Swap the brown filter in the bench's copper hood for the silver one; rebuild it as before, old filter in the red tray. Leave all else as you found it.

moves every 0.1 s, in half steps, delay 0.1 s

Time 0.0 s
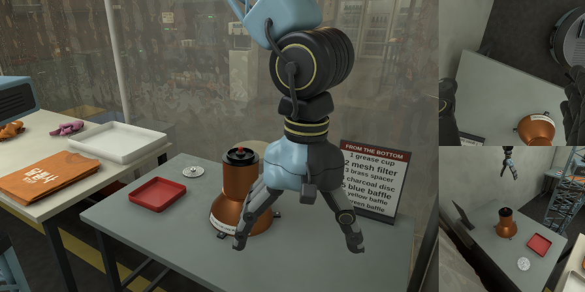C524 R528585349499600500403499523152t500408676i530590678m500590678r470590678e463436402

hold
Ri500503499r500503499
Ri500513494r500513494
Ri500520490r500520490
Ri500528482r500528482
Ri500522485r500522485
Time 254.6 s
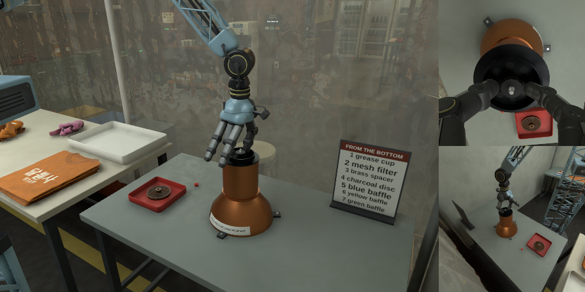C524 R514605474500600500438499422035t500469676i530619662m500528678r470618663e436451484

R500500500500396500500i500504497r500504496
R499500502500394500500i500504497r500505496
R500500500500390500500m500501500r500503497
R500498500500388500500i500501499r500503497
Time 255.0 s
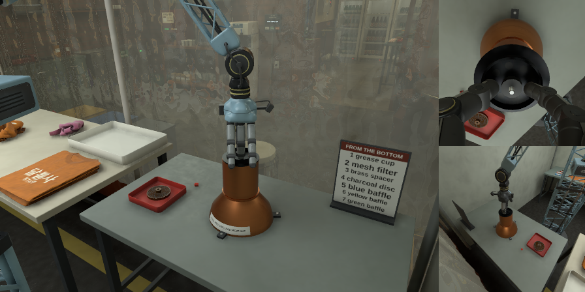C524 R514605474500600499506499400035t500469676i530624658m500528678r470620662e441446476

R498498499500386500500i500501499r500505496
R498498499500384500500i500502498r500503497
R498500499500382500500
R500498500502382501500r500505496
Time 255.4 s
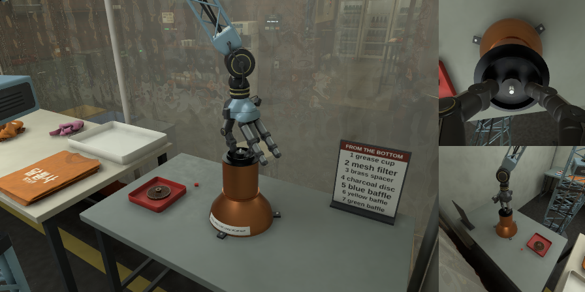C524 R514605474500600499576499435036t500469676i530623659m500529678r470619662e446442466

R500500500502384501500i500503497r500507494
R500500500500384500500e532492435
R500500500500384500500
R500498500500382500500
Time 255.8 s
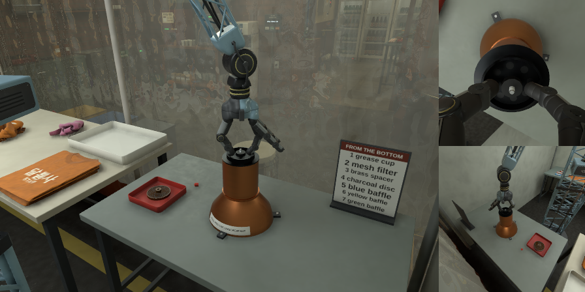C524 R514605474500600500599500512036t500469676i530623659m500529678r470624658e452440454

R501498498500382500500
R500500500500384500500
R500500500500384500500
R500500500500384500500
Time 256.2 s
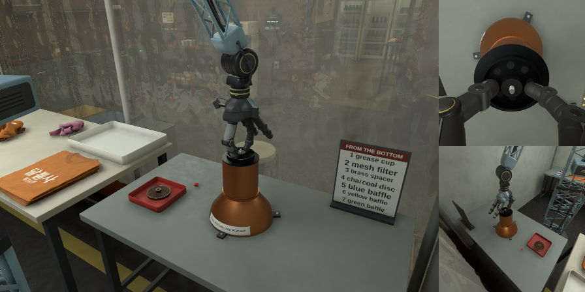C524 R514605474500600500559500581036t500469676i530622659m500529678r470625657e458439442

R498500499500382500500
R498502499500382500500
R500502500500384500500
R500502500500384500500t500503500i500502498m500498500
